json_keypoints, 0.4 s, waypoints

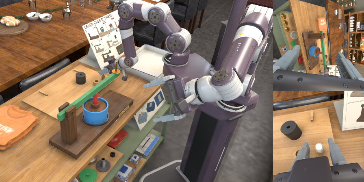R 285 -547 75, 42 -69 -60, -85 -52 0, 50. L 500 221 454, 44 -68 -59, 1 -65 76, 94. Base. Camera 914 716 947, -47 -67 -58, -85 52 9
{"right": {"points": [235.3, -464.8, 146.7, 315.5, -528.9, 75.3, 255.2, -565.5, 75.3]}, "left": {"points": [447.0, 302.5, 524.1, 500.4, 183.9, 496.7, 499.8, 258.4, 410.4]}, "base": [0.0, 0.0, 0.000]}

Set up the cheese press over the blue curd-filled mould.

{"right": {"points": [235.1, -464.9, 146.9, 294.9, -541.4, 75.4, 275.5, -553.2, 75.4]}, "left": {"points": [447.0, 302.7, 524.1, 500.4, 184.2, 496.8, 499.8, 258.6, 410.5]}}
